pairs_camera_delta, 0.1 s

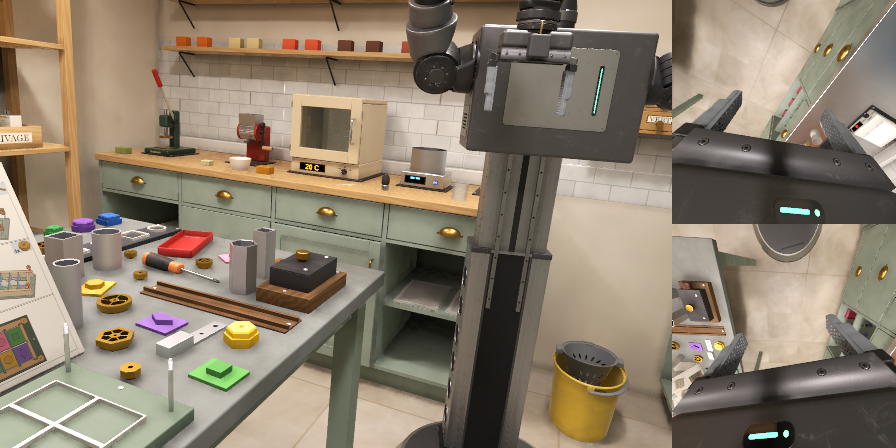R 326 -203 867, -7 97 24, 99 10 -12, 110. L 656 -130 614, -7 97 24, 99 10 -12, 110. Base. Camera 388, 7 -97 -24

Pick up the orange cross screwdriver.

R: position x=+0 y=+1 z=-1 rotation rx=+0.1 ry=+0.0 rz=+0.0 | L: position x=-1 y=+1 z=-1 rotation rx=+0.1 ry=+0.0 rz=+0.0 | base forward=+56 left=+0 turn_left=-0.4
